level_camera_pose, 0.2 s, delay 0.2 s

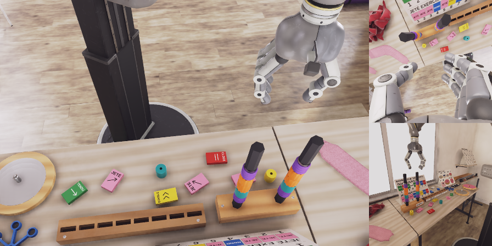R 219 456 429, 1 100 -1, -96 1 27, 64, tips 0 -44 176, 30 42 178, 0 43 178, -30 42 178. Base. Camera 896, 0 80 60, 100 0 0
R555614357501600499404501527064t500500500i500500500m500500500r500500500 B500500500

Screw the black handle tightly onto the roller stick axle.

R554614358500600500404500527064t500499500
